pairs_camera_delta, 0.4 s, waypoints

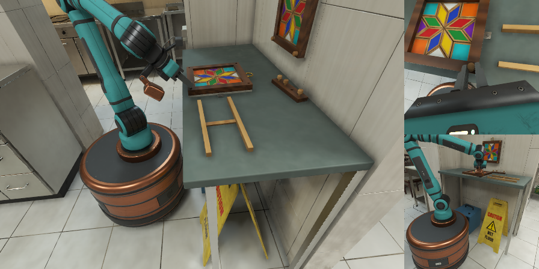R -52 -194 745, 62 40 67, 43 54 -72, 16. Camera 1232, -6 -77 -63

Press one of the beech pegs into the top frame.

position x=+0 y=+4 z=+5 rotation rx=-0.1 ry=+0.0 rz=+0.1 grip=-16
